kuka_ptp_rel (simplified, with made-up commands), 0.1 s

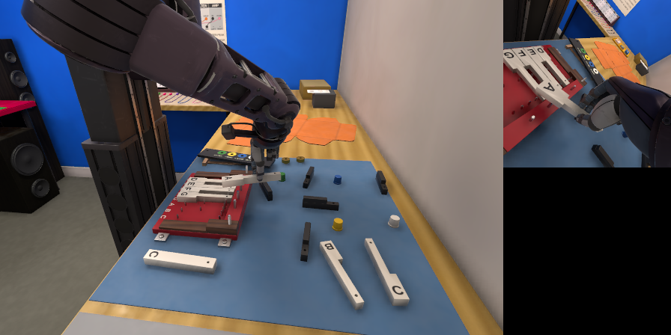R joints 85 70 -120 124 106 -43 -68, 300 -169 92, -1 -1 -100, -26 96 0, 7, tips 13 28 104, 20 47 106, 5 48 105, -9 36 47, -18 35 43. Torso joints 714. Base. Camera 376 -685 374, -16 88 -46, 99 17 -2

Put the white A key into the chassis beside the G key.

PTP_REL {A1 -0.01, A2 -0.13, A3 0.02, A4 -0.11, A5 0.07, A6 -0.01, A7 0.01}
GRIP(0.0)
SET_base({forward -11.3, left 4.2, turn_left -2.50})
